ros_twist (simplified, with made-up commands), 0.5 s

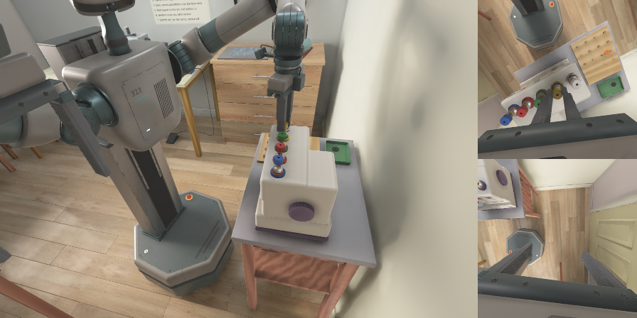R 404 -447 472, 0 0 -100, 0 -100 0, 128. L 548 77 297, 1 0 -100, 13 99 1, 24. Base. Camera 710 -507 693, -37 66 -66, 90 43 -7

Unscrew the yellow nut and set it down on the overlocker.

right_twist: {linear: {x: 0.000, y: 0.000, z: 0.000}, angular: {x: 0.00, y: 0.00, z: 0.00}}
right_gripper: {position: 0.128}
left_twist: {linear: {x: -0.001, y: 0.001, z: 0.000}, angular: {x: 0.00, y: 0.00, z: 1.94}}
left_gripper: {position: 0.019}
cmd_vel: {linear: {x: 0.000, y: 0.000}, angular: {z: 0.000}}
